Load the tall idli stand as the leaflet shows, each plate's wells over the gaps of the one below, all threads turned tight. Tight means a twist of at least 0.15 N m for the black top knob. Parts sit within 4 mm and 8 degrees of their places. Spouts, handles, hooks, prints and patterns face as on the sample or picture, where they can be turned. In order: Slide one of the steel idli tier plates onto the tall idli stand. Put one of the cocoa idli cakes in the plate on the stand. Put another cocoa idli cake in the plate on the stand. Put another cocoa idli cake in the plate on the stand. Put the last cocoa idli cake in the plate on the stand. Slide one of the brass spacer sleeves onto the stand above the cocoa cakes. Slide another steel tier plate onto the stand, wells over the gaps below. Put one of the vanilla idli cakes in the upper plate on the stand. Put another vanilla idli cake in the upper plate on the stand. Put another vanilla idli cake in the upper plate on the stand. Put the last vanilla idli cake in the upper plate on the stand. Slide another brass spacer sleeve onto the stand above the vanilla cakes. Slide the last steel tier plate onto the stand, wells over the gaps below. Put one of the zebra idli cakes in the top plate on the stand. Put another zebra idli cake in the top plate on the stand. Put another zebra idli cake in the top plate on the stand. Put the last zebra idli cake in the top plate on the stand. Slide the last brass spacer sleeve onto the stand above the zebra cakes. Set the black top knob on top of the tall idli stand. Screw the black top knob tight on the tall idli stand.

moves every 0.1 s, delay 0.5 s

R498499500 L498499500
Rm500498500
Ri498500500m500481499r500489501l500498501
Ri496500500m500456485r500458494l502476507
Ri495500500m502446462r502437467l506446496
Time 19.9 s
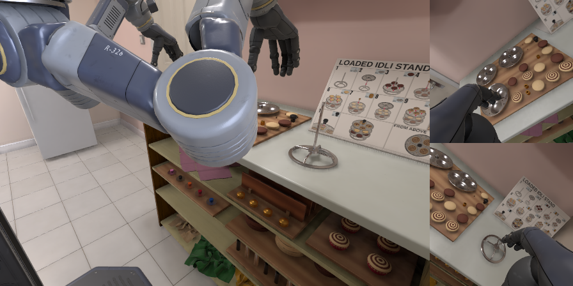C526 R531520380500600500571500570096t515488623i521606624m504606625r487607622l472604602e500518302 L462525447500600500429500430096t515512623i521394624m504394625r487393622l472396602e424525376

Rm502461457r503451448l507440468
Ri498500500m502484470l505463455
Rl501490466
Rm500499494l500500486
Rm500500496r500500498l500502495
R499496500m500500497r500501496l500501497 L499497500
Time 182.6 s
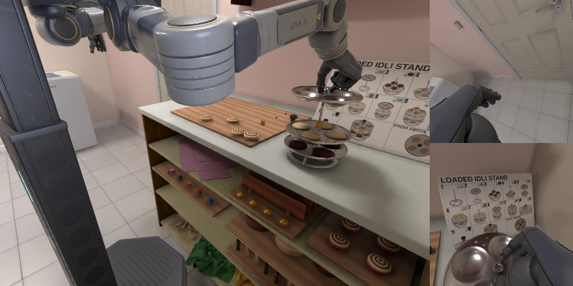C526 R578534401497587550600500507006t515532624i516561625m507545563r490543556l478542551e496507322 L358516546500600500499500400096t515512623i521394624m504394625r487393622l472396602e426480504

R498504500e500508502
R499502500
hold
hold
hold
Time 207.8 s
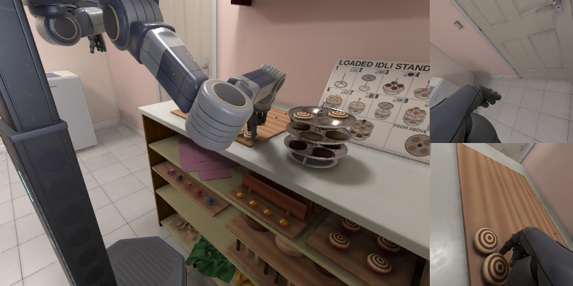C526 R534580431499600500497500600035t515511625i515580626m507544574r490540566l479539559e503531337 L358516546500600500499500400096t515512623i521394624m504394625r487393622l472396602e426480505

Rr500500497l501500497
Rt500507499i500493499m500500497l501500497
R499498499m500500497r500500497l501500498
R499491499m500500497r500500497l500501498
R499483499t501506500m500500497e506490498
R500471499e509484498
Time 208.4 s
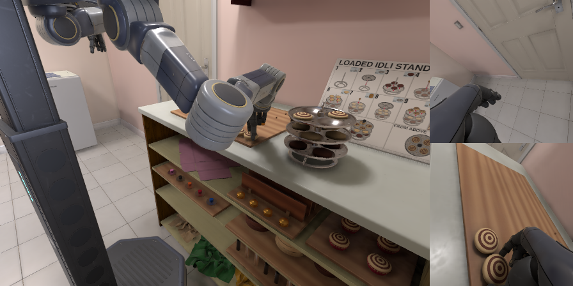C526 R534580431499600500497500600031t515513624i516575625m507544573r490540565l479539558e503531337 L358516546500600500499500400096t515512623i521394624m504394625r487393622l472396602e426480505

R502461499m500500498r499501498l500501499e511481498
R507455497e512478499
R511453495500501500500e513475500
R517458493500505500500
R520466492499510500500
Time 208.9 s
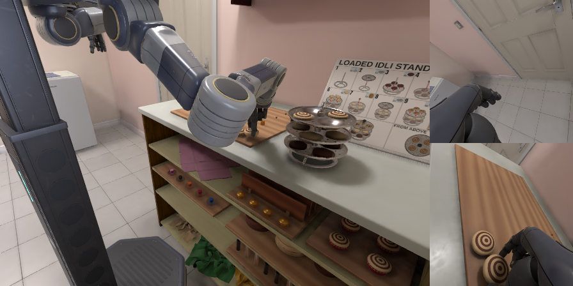C526 R534576431499600500497500600029t515514624i515574625m507544569r491540561l479540555e504529336 L358516546500600500499500400096t515512623i521394624m504394625r487393622l472396602e426480505

R523474491499514500500
R526479490499516501500
R529483489498517501500t499507499i501494499r500501499e505484500
R531487488498517500500e505481500
R534489487498517500500
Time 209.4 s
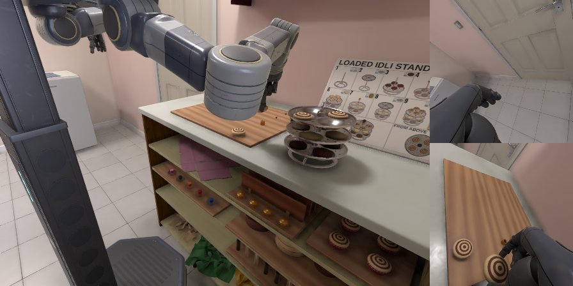C526 R541551429500600500503500600028t515515624i515573625m507544567r490541560l478541554e509517335 L358516546500600500499500400096t515512623i521394624m504394625r487393622l472396602e426480505

R535490486498517500500
R535491486498517500500
R534494487499516500500
R530500489499514500500e506493506
R523508491499511500500e504495504
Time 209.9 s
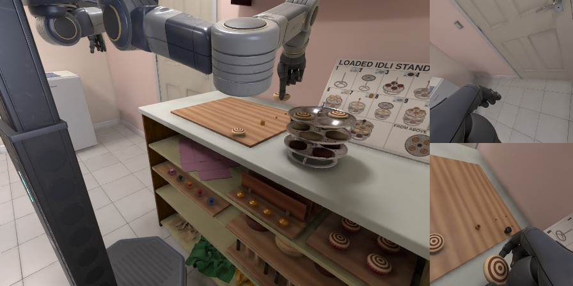C526 R557542423498600497533504594027t514516624i515573625m507544567r490541559l478541554e512508334 L358516546500600500499500400096t515512623i521394624m504394625r487393622l472396602e426480505

R512517494499507499500
R503522498t501505500
R499519499
R498513499
R498506500
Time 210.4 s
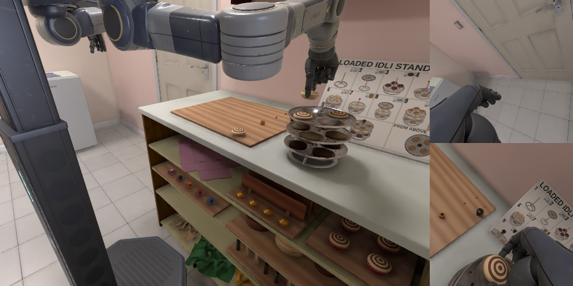C526 R575540416495600495559507580026t514517624i515573625m507544567r490541559l478541554e515503337 L358516546500600500499500400096t515512623i521394624m504394625r487393622l472396602e426480505

hold
hold
hold
R499500500t501503500i500497500
R500501500t500499500i500499500
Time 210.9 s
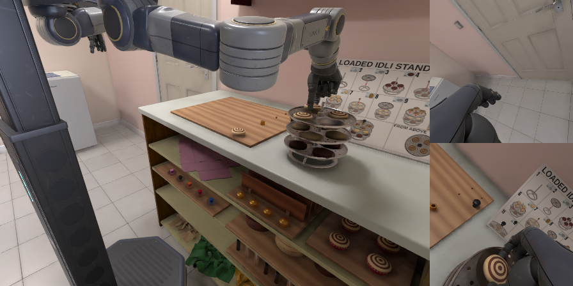C526 R577550415496600495562507578026t514517624i515572625m507544567r490541559l478541554e515507337 L358516546500600500499500400096t515512623i521394624m504394625r487393622l472396602e426480505

R500500500t500498500i500502500
R499497500t500497500i500503500
R498494500t500497500i500504500
R498492499t500493500i500509500m500500502r500500502l500500501
R499488499t500489500i500514500m500500505r500499504l500500502
R498483500t500492500m500500506r500499505l500500503
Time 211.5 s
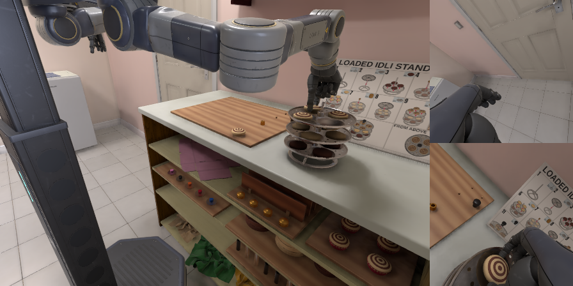C526 R578550415496600495562507578028t515515624i515573625m507544567r490541559l478541554e515507337 L358516546500600500499500400096t515512623i521394624m504394625r487393622l472396602e426480505

R491476503500499501500r500499504e502487500
R483474507501499501500t501499500i500502500m500500503r500500502l500500502e502485500
R472489511503498502500r500500502e497496496
R462507516504497504500e494508494
R458517518504496504500l500499501
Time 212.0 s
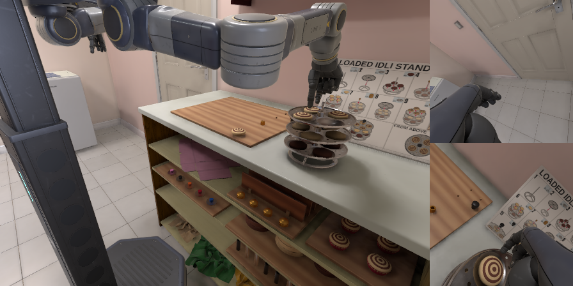C526 R578546415496600495562507578044t514506625i515586626m507543570r490541562l478541555e515506338 L358516546500600500499500400096t515512623i521394624m504394625r487393622l472396602e426480505

R459521518504497504500
R460521517504497504500
R459521517504497504500l501500501e494517499
R459521518504497503500e494515499
R459521518504496503500l501499501e495516501
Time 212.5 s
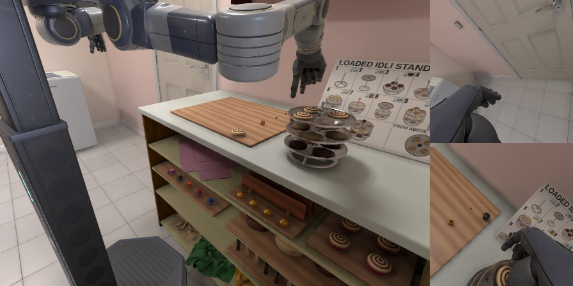C526 R566540420492600498560506580048t515503625i515590625m507543574r490540566l478541558e514503336 L358516546500600500499500400096t515512623i521394624m504394625r487393622l472396602e426480505

R460522517504496504500e495518502
R464525515504497504500
R472529512504497504500
R480530508504497503500
R489525504503498502500
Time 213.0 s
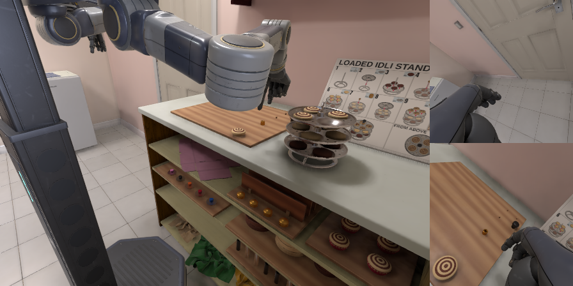C526 R542554432485599506554503584048t515503625i515590625m507543574r490540566l479540559e510513334 L358516546500600500499500400096t515512623i521394624m504394625r487393622l472396602e426480505

R496517501502499501500
R499508499
R499502499
hold
hold
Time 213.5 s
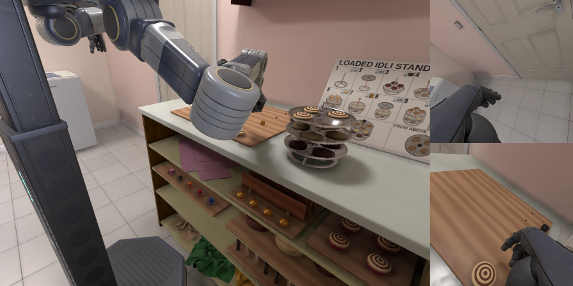C526 R526568439478597512548500588048t515503625i515590625m507543574r490540566l479539560e505525335 L358516546500600500499500400096t515512623i521394624m504394625r487393622l472396602e426480505

R498504500t500503500i500496500
R497509500t500504500
R497512500t500504500i500495500e499503501
R496513500t500504500i500495500
R496512500t500504500i500495500
R497510500i500495500
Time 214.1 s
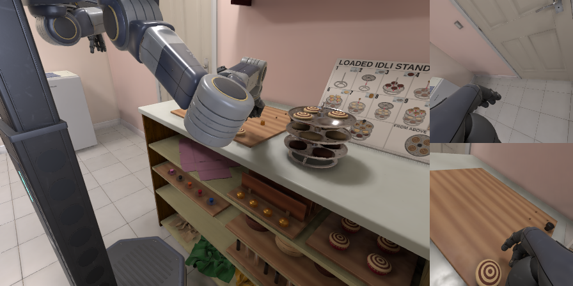C526 R526572439477597513548500588048t515503625i515590625m507543574r490540566l479539560e503528335 L358516546500600500499500400096t515512623i521394624m504394625r487393622l472396602e426480505

R498505500t500503500i500495500
Rt500503500i500495500
Rt500504500i500495500
Rt500504500i500495500
Rt500500499i500499500
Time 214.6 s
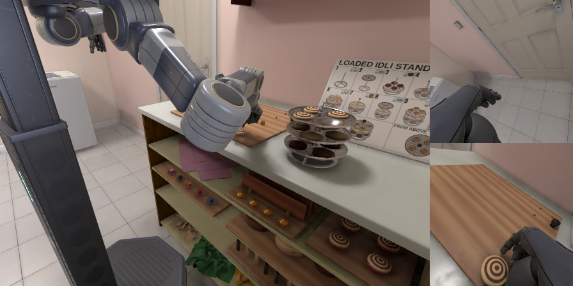C526 R524578440477597513548500588039t515509625i515582625m507543574r490540566l479539560e501531335 L358516546500600500499500400096t515512623i521394624m504394625r487393622l472396602e426480505

Rt500504499i500495499m500500499r500500499l500500499
Rt500505500m500500497r500500497l500500497
Rt500507500i501494499
Rm500500497r500500497l501500497
R499498499i501494500m500500497r500500497
